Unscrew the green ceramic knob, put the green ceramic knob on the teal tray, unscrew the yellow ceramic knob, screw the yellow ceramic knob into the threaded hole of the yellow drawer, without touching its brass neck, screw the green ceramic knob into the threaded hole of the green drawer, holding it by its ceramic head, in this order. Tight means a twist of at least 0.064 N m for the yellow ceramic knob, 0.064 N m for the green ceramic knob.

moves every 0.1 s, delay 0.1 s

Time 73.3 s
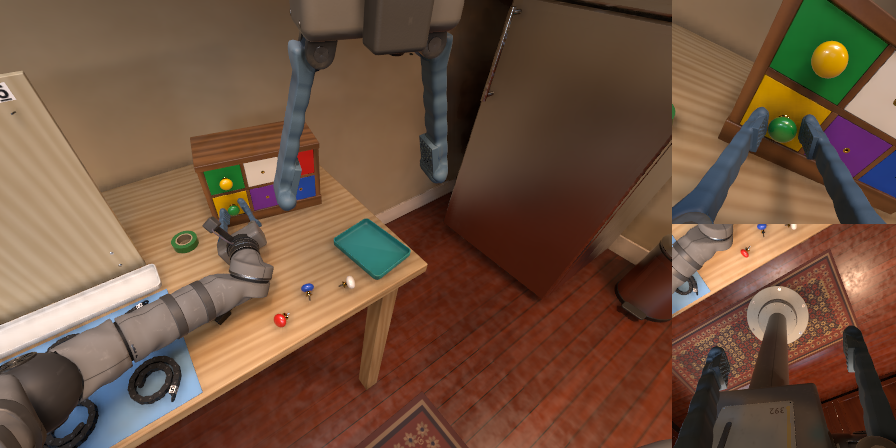C544 R507546307500600500596500527124e587503317 L435639406465512593590476537035e406607285

L500500499476508562500e496474516
L500500499476508562500e498474516
L500500500476508561500e501474517
L500500500476508561500e502473516
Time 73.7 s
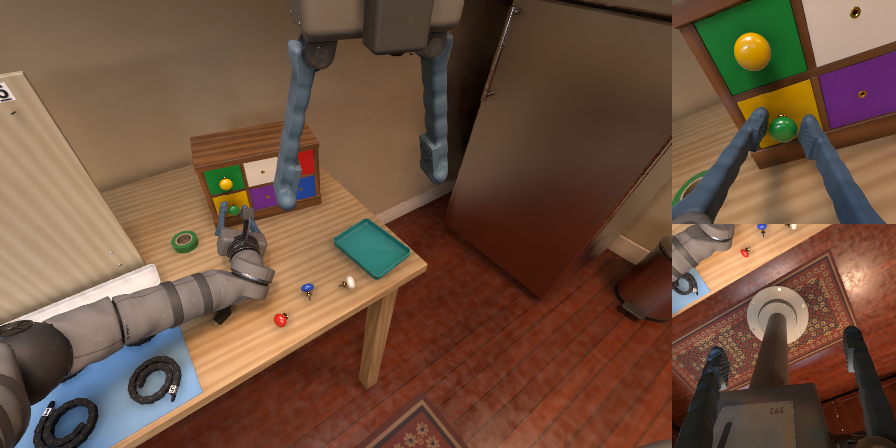C544 R507546307500600500596500527124e587503317 L435639405464512593580556523035e405598290

L500500500476508561500e504473516
L501500499476508561500e506473516
L500500499477507558500e508474515
L500500500484504540500
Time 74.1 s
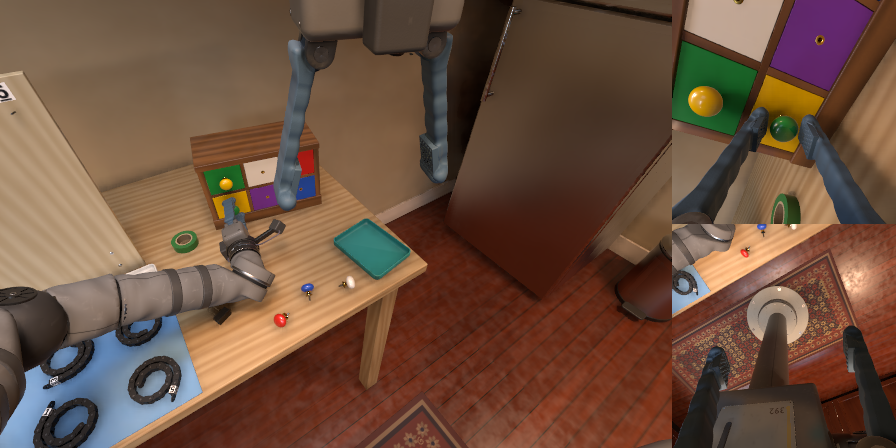C544 R507546307500600500596500527124e587503317 L436639405465512593508599491035e406586298

L500499500492502519500
hold
L499500500500500500484
L500500500500500500500
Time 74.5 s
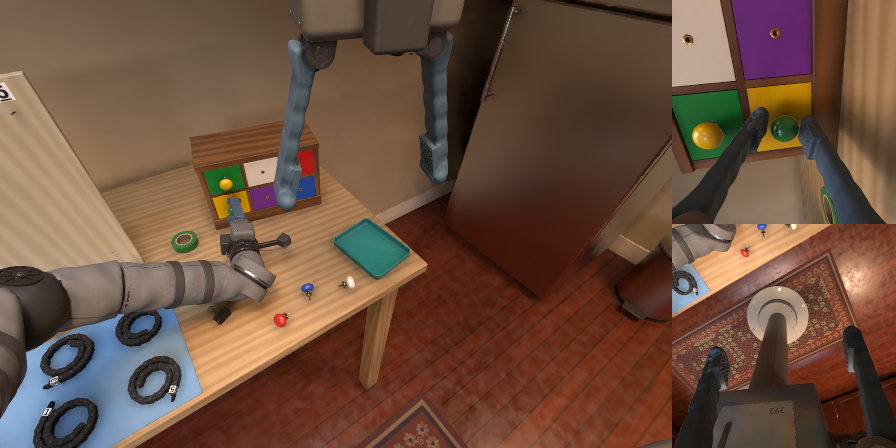C544 R507546307500600500596500527124e587503317 L435639405464512593482596481035e407584299

hold
hold
hold
hold
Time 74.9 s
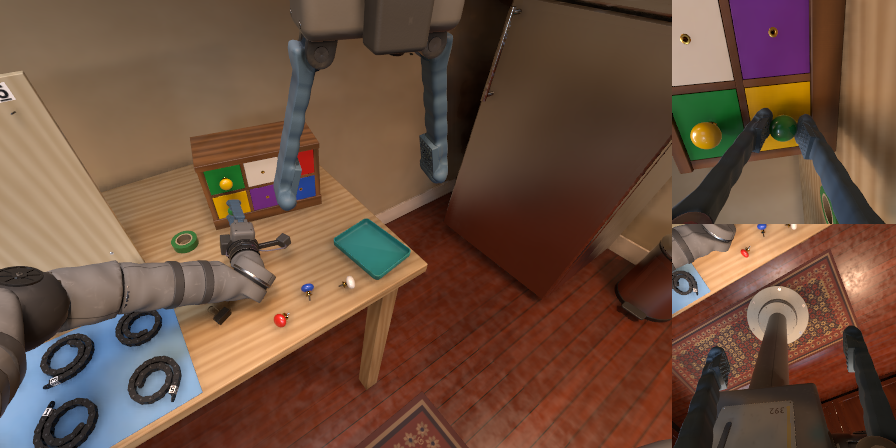C544 R507546307500600500596500527124e587503317 L435639405464512593482596480026e407584299

L500499501502499496500
L500499501508497478490
L500499501516495458500
L500499501521493445500
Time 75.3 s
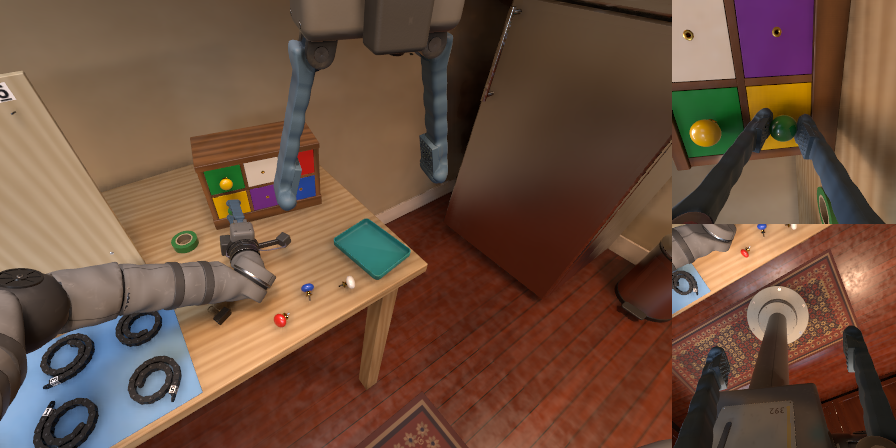C544 R507546307500600500596500527124e587503317 L435639405464512593490598484026e407585298

L500499501523492440500e496525485
L500499501523491439500e498525485
L500499501524491439500e500525485
L500499501524491439500e502527485
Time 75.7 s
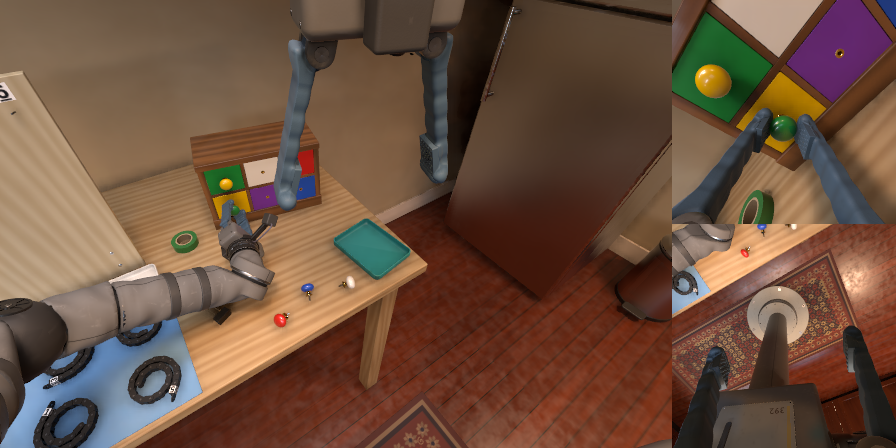C544 R507546307500600500596500526124e587503317 L435639405465513593559580511026e404594293

L499499501524491440500e504527484
L499499501524491439500e506526484
L499500501524490439500e508526485
L500500502523490439500
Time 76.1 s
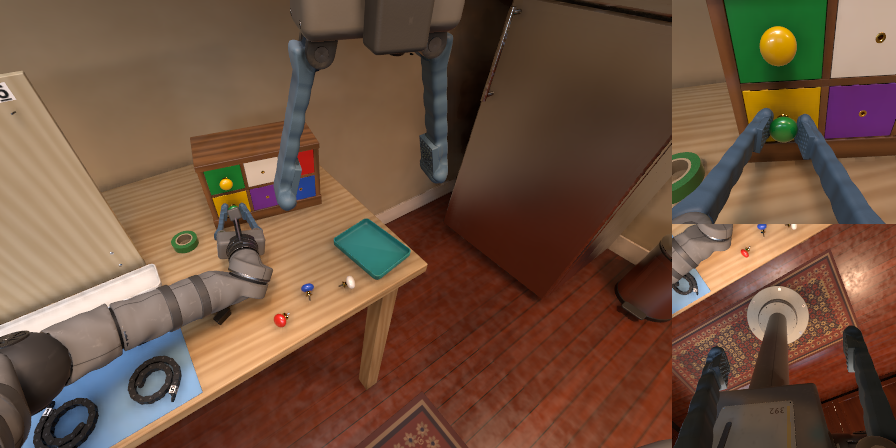C544 R507546307500600500596500527124e587503317 L435639405466513593594511533024e404603287

L500500501523491439500
L500500501523492439504
L500500501524492439500e513522485
L501499501523491439500e515520487
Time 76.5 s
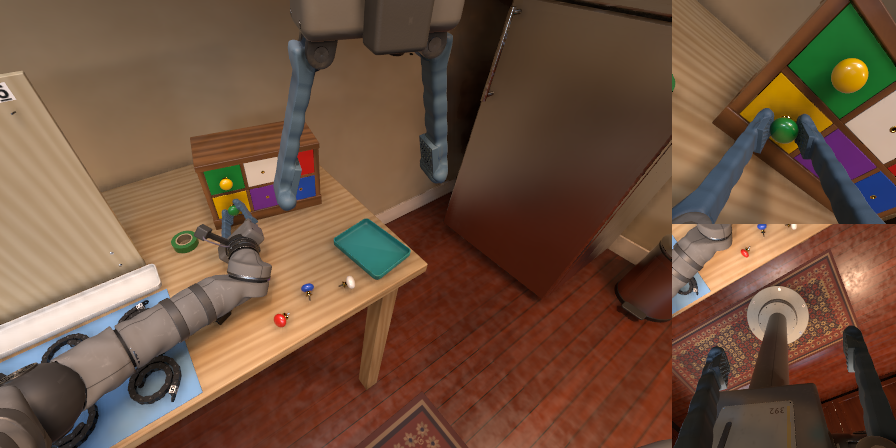C544 R507546307500600500596500527124e587503317 L435639406465513593568435534024e408612281

L501499501522492442500e516519488
L501499501516494459500e512513491
L501499501508497478511
L501499501503499492500
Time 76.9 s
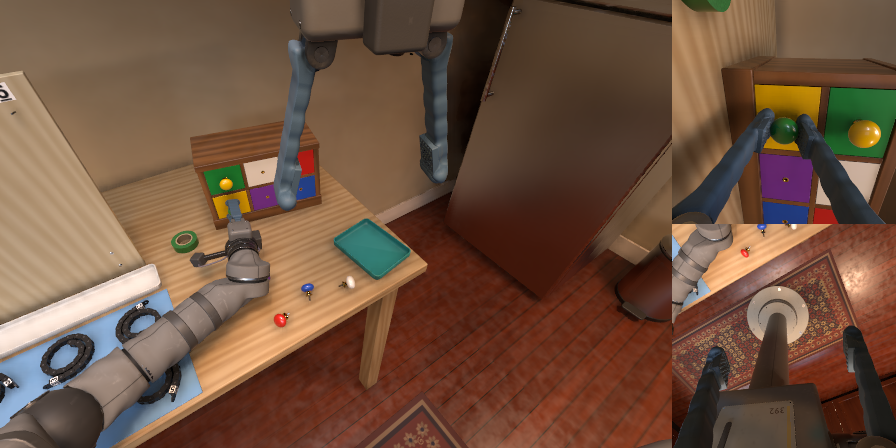C544 R507546307500600500596500527124e587503317 L435640406465512593505401515023e413619276

hold
hold
L500501499498500504500
L500500499491503522500
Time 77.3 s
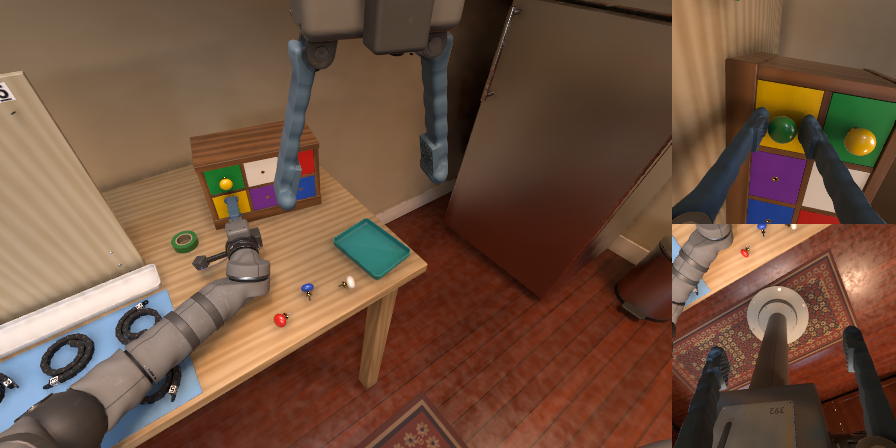C544 R507546307500600500596500527124e587503317 L435639406465512593498401512034e413620276

L500500499484505542500
L500500500479507556500
L500501500477508561500e486477516
L500500500476508561500e486475517
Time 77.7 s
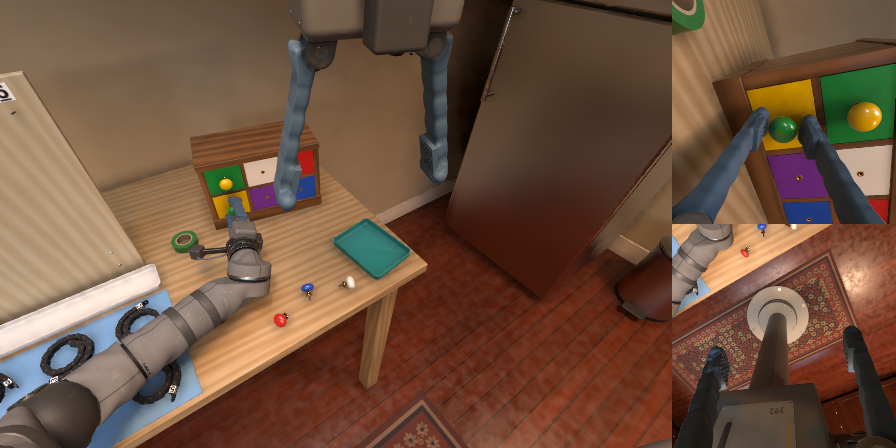C544 R507546307500600500596500527124e587503317 L435639406465512593540412526034e411616278

L499500499476508561500e488475517
L500500499476508561500e491476516
L500500499476508562500e493475516
L500500500476508562500e495475517
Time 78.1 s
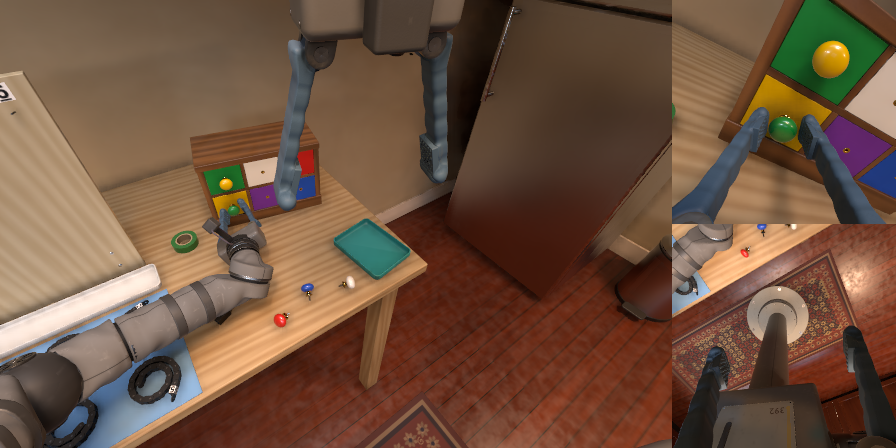C544 R507546307500600500596500527124e587503317 L435639405465512593592485537034e405605286

L500500500476507562500e497474517
L500500499476507561500
L500500499476507561500
L500500499476508561500
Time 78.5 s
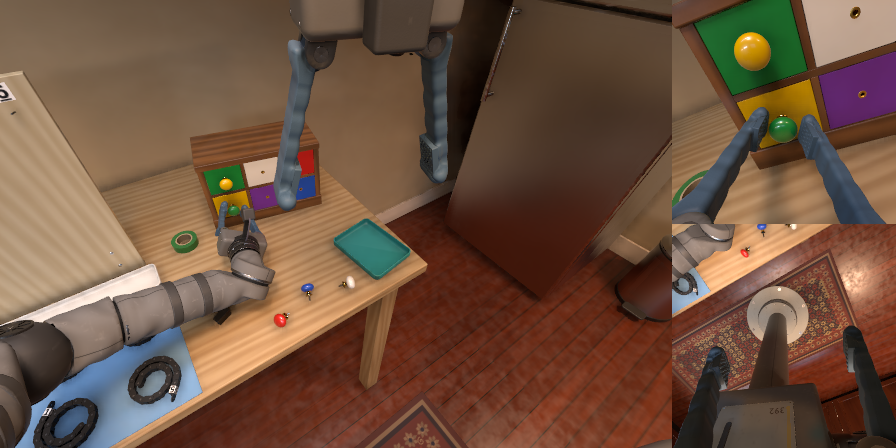C544 R507546307500600500596500527124e587503317 L435639405464512593574563521034e405596292

L500500500476508561500
L501499500476508561500e506471517
L501499500477507558500e508471517
L500499500484504540500
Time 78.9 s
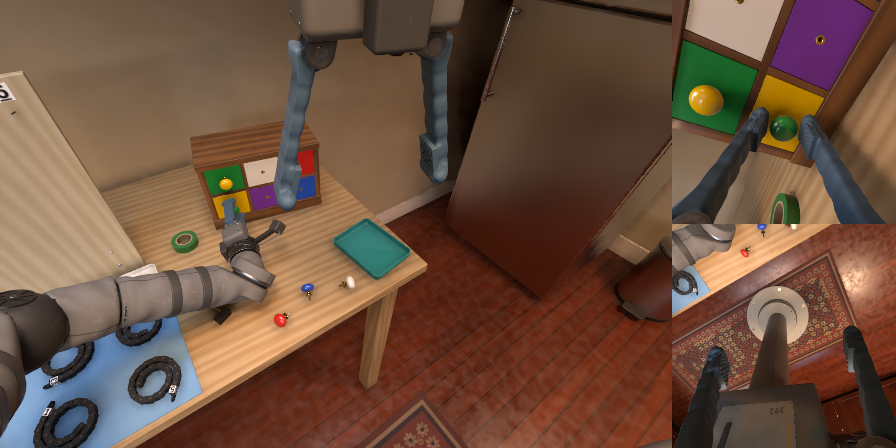C544 R507546307500600500596500527124e587503317 L436639405465511593518598495034e406589296

L499500500492502520500
hold
L499500500499500500485
hold
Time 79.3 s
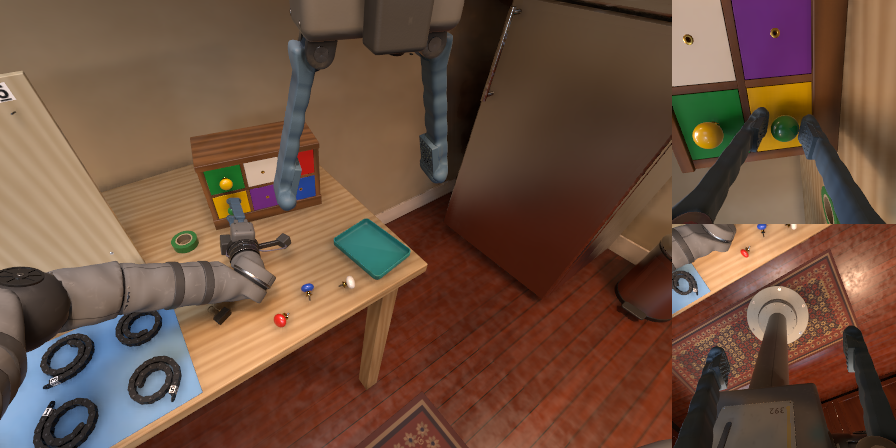C544 R507546307500600500596500527124e587503317 L435639405464511593481596481034e407584299

hold
hold
hold
L501499500
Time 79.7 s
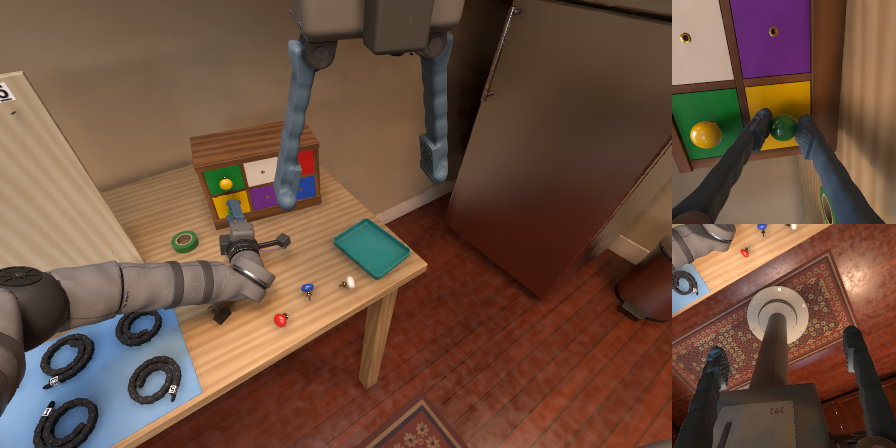C544 R507546307500600500596500527124e587503317 L435639405464512593482596481026e407584299

hold
hold
L501499500508497479490
L501499500516494457500
L501499500522492442500
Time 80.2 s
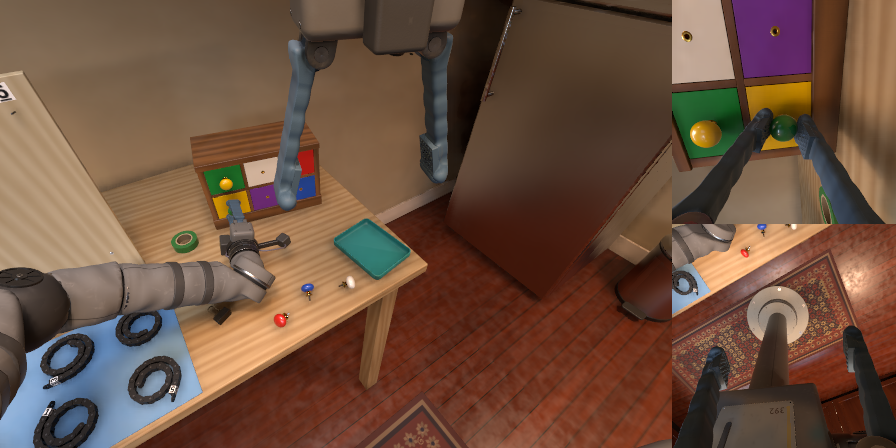C544 R507546307500600500596500527124e587503317 L435639405464512593496599486025e406587297

L501499500523492439500
L501499500524492439500e496525485
L501499500525492439500e498524485
L501499500525492438504
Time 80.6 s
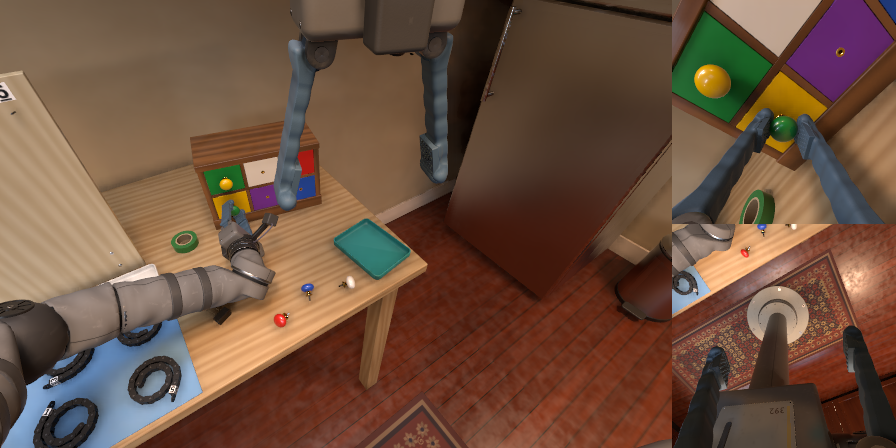C544 R507546307500600500596500526124e587503317 L435640405464513592558581511024e405595293

L500499500524491438500
L500499500524491438500
L500499501524491439500e506525484
L500499501524491439500e508523485
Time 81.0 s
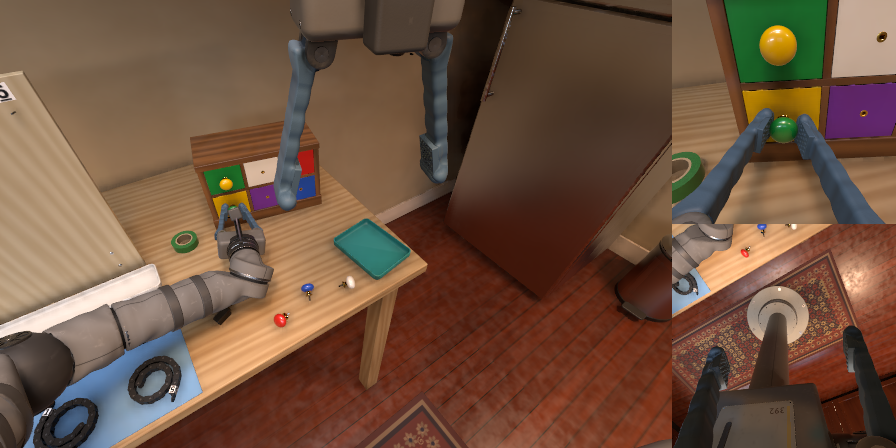C544 R507546307500600500596500527124e587503317 L435639406465513593594501535023e405606285

L500499500524491438500e509523485
L501499500524491438504
L501499500524492439500
L501499500523492439500
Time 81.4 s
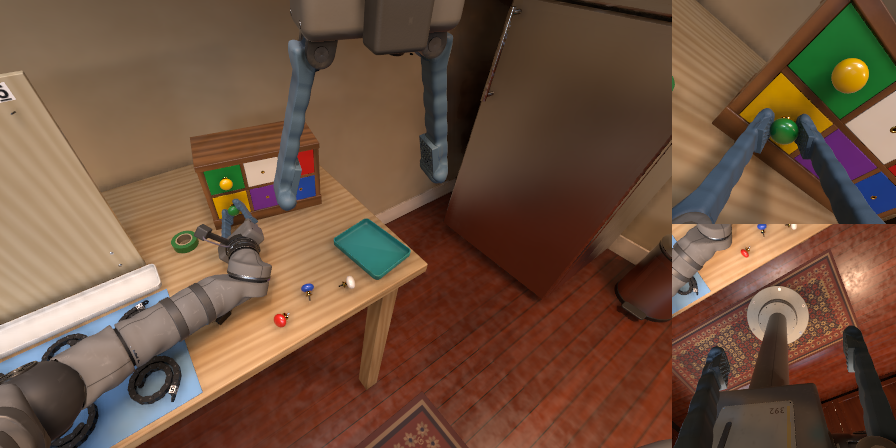C544 R507546307500600500596500527124e587503317 L435639406465513593560427533023e409614280

L501499500522492442500e515520486
L501499500515494458500
L502499500508497477512
hold
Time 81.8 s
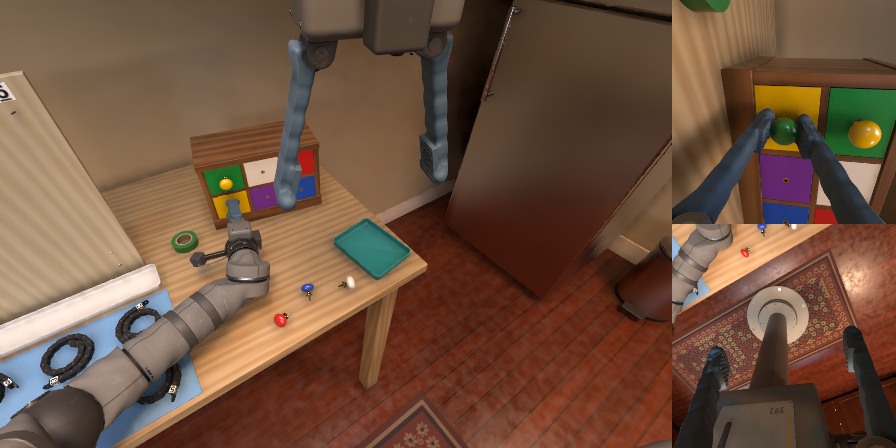C544 R507546307500600500596500526124e587503317 L435640406465512593502401514022e413620276

hold
hold
L499501499500499500500
hold
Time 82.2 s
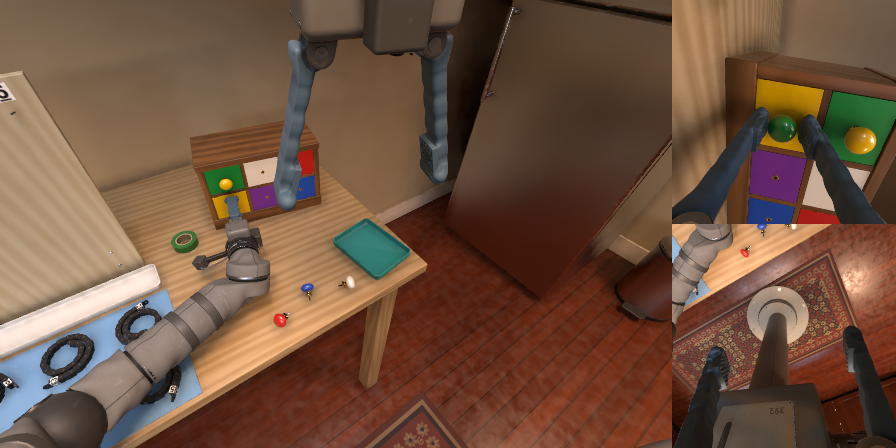C544 R507546307500600500596500527124e587503317 L435639406466513593498401513034e413620276

L500501499499500504500
L500500500491503522500
L500500500484506542500
L500500500478507556500e485479515
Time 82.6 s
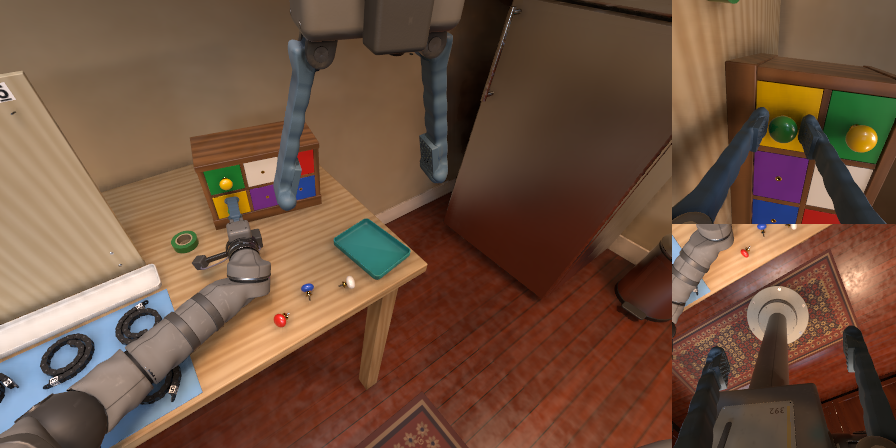C544 R507546307500600500596500527124e587503317 L435639406465512593507401516034e413619276

L500500499477508560500e486477517
L500500499476508561500e487476517
L499500499476508561500e489477516
L500500500476508562500e492476517
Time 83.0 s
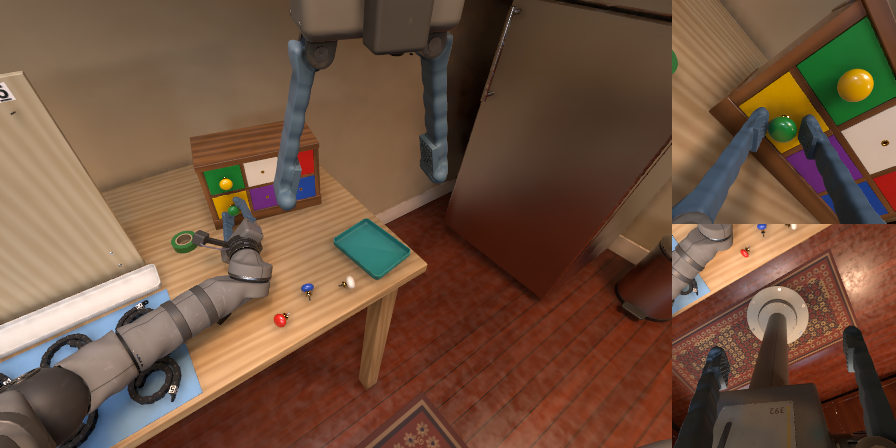C544 R507546307500600500596500527124e587503317 L435639406465512593570438535034e408612281

L500500500476508562500e494475517
L500500500476508562500e495475517
L500500499476508561500e497475516
L500500499476508561500e498474516
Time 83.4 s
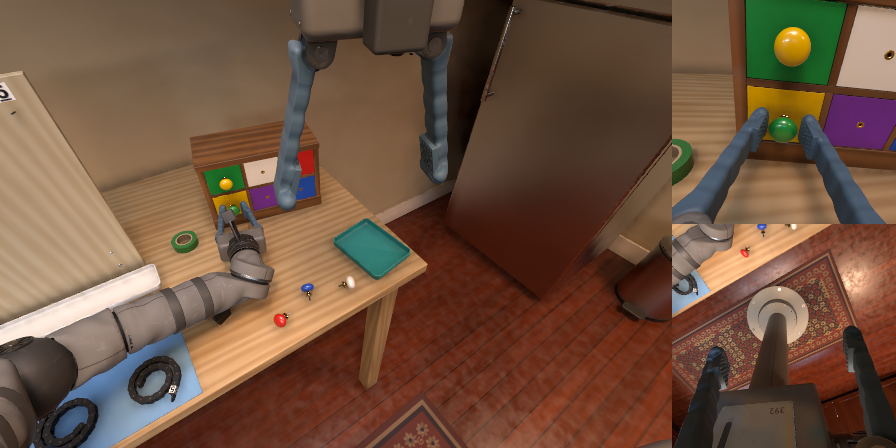C544 R507546307500600500596500527124e587503317 L435639405465512593593517533034e405603287

L500500499476508561500e500474517
L500500500476507561500e503473517
L500500500476507561500
L501500500476508561500
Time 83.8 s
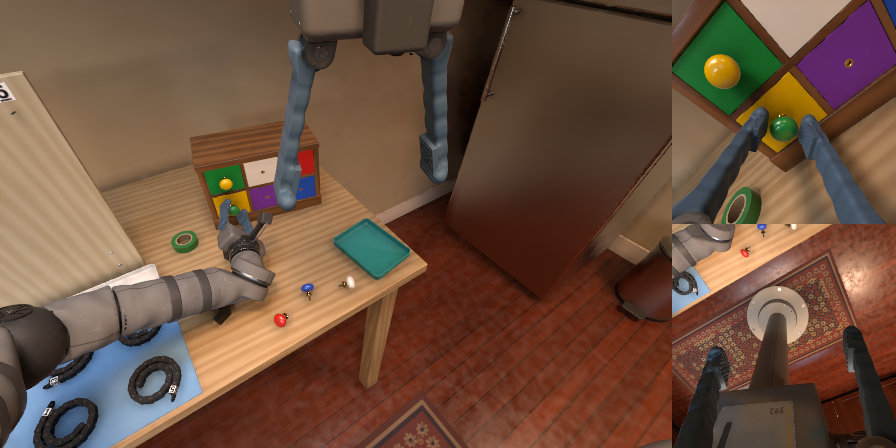C544 R507546307500600500596500527124e587503317 L435639405464512593553584510034e405594293

L500500499477507558500
L499500499484505540500
L500500500492502520500
hold
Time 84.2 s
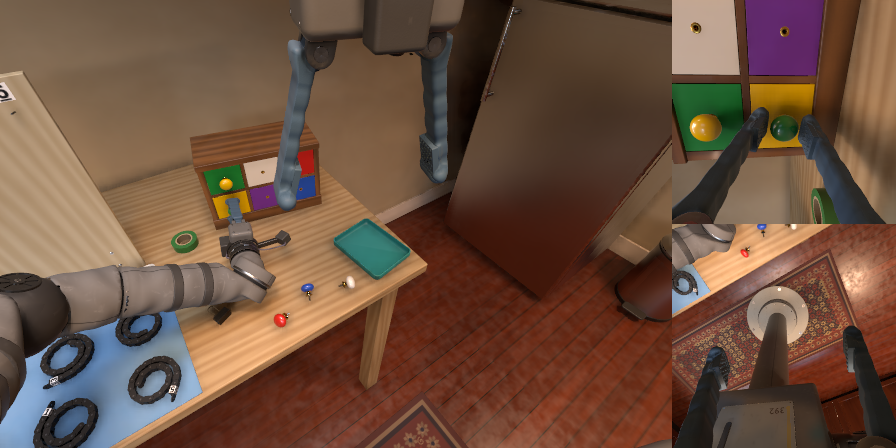C544 R507546307500600500596500527124e587503317 L435639405464511593486598483034e407585298

L501500500499500500485
L500499500500500499500
hold
hold
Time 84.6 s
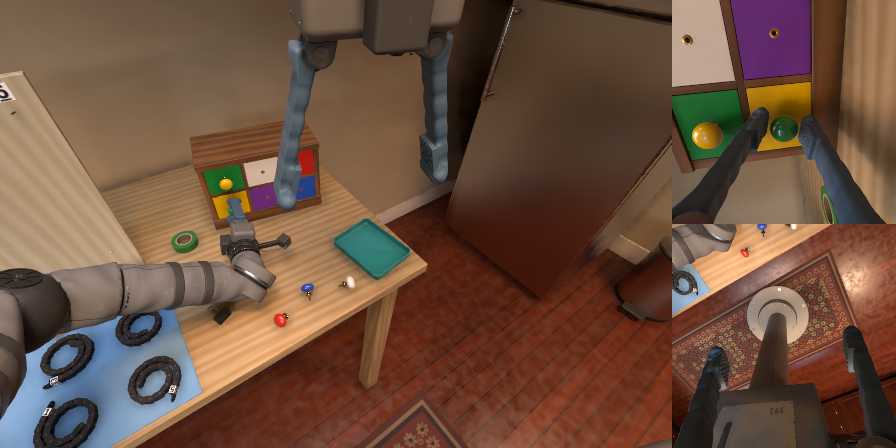C544 R507546307500600500596500527124e587503317 L435639405464512593482596481033e407585298

hold
hold
L500499500501499496500
L500499501508497479490
L500499501516495459500e495516491
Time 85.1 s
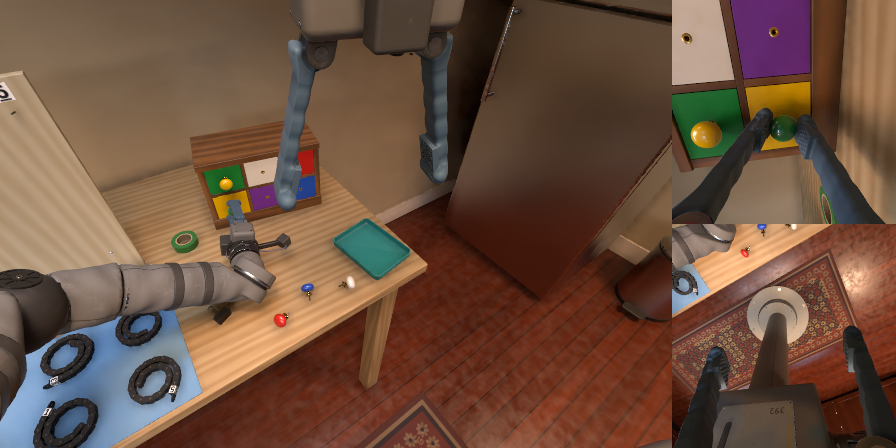C544 R507546307500600500596500527124e587503317 L435639405464512593485597482026e407586298

L500499501521493445500e494521487
L500499501523492440500e495524486
L500499501523492439500e496526484
L500499501524492439500e498526484
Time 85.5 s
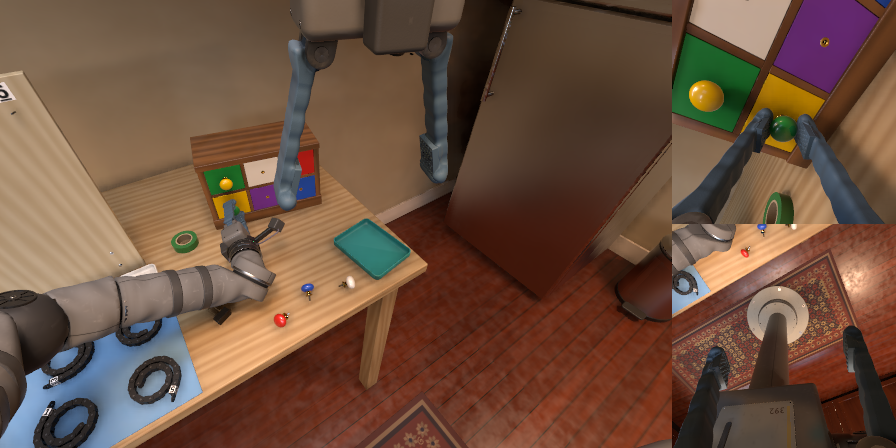C544 R507546307500600500596500526124e587503317 L435639405464512592550586508025e405594293

L500499500524492439500e499525484
L500499500524492439500
L500499500523492439500
L500499501523491439500
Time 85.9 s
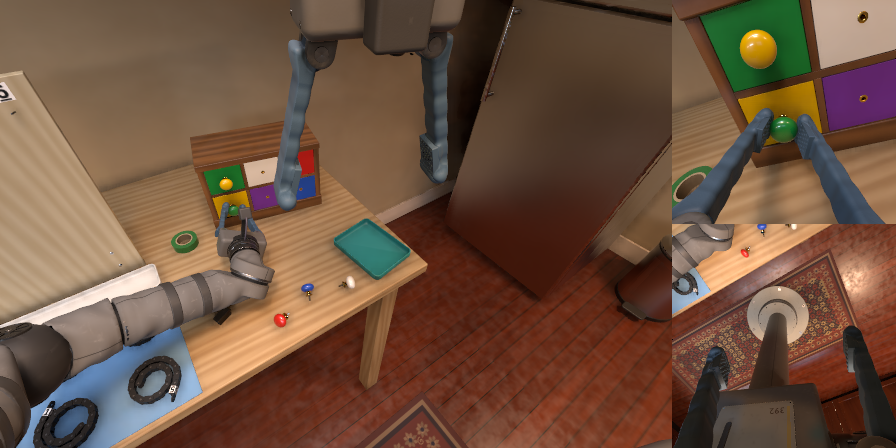C544 R507546307500600500596500527124e587503317 L435639405465513593590531530024e405601288

L500500501523491439504
L500500501524491439500e510523485
L500500501524492439500e510521486
L500500502524492439500e512520486
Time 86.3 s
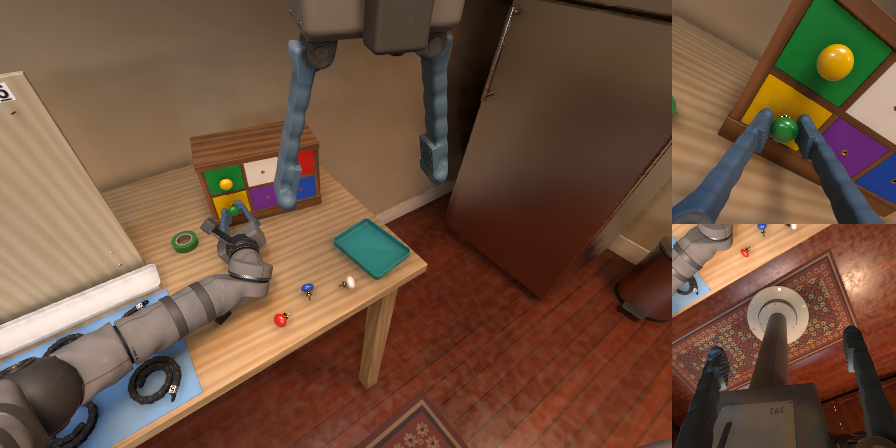C544 R507546307500600500596500527124e587503317 L435639405465513593579452537024e407611282

L500500502523492439500e514521486
L500499501522492442500e515520486
L500499501516494459500
L501499501509497478511
